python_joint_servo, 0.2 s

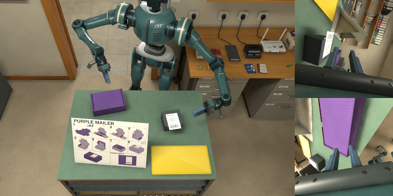R joints 61 62 -69 123 70 -59 94, 448 -163 1024, 37 42 -83, -46 -69 -55, 26. L joints 2 54 13 75 127 -69 9, 489 450 1045, 66 -72 -22, 14 -17 98, 30. Torso joints 486. Base. Camera 1327 443 2269, -55 -20 -81, -37 93 2
right.servo_j([1.059, 1.078, -1.206, 2.140, 1.214, -1.038, 1.649])
right.gripper.move(0.026)
left.servo_j([0.031, 0.950, 0.232, 1.314, 2.210, -1.197, 0.151])
left.gripper.move(0.030)
torso.move(0.486)
base.move(0.000, 0.000, 0.000)

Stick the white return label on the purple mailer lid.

right.servo_j([1.059, 1.077, -1.206, 2.139, 1.214, -1.038, 1.648])
left.servo_j([0.114, 0.838, 0.189, 1.175, 2.210, -1.226, 0.021])
left.gripper.move(0.027)
